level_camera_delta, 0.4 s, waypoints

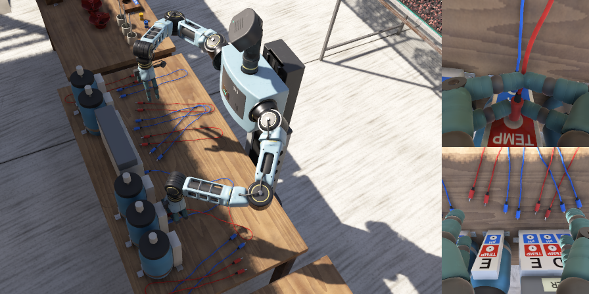R -257 1383 1352, 0 100 0, 44 0 -90, 112, tips 19 -66 131, 19 66 131, -19 66 131, -19 -66 131. L -111 1538 807, -5 100 -3, 55 0 -84, 0, tips 19 12 106, 19 2 105, -19 -10 108, -19 12 108. Base. Camera 1626, 4 80 60, 100 -5 0

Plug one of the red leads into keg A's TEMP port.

R500500500t500500500i500500500m500500500r500500500 L487500493t500489492i500514485m500520482r500480482 B500500500
